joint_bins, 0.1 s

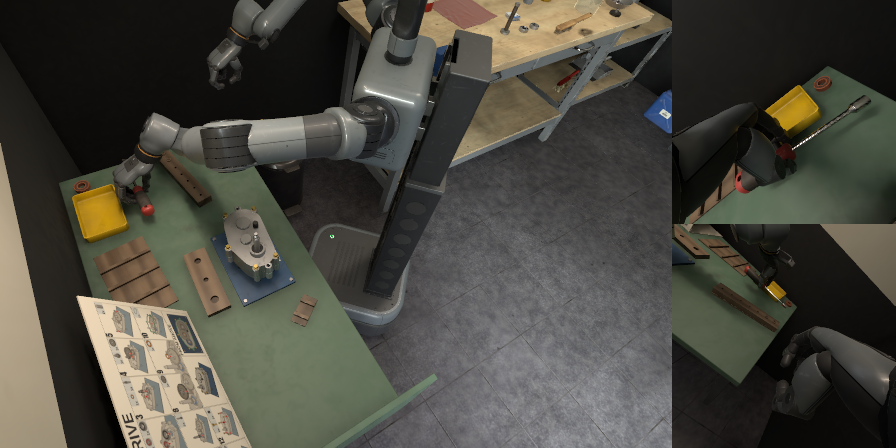R joints 105 72 -111 122 83 -27 26, 556 -92 979, 0 0 -100, 65 76 0, 10, tips 18 28 108, 26 65 109, 6 44 75, -13 40 67. L joints 92 63 -118 97 58 -59 116, 661 313 880, 0 0 -100, -69 -72 0, 19, tips 16 -28 123, 25 -63 125, 6 -63 124, -14 -66 121. Torso joints 639. Base. Camera 38 897 1807, 6 -57 -82, -96 -24 10

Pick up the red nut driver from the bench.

128 128 128 128 128 128 128 27 128 128 128 128 128 128 128 128 128 128 128 128 128 129 128 128 128 128 127 11 128 128 128 128 128 128 128 128 128 128 128 128 128 128 128 128
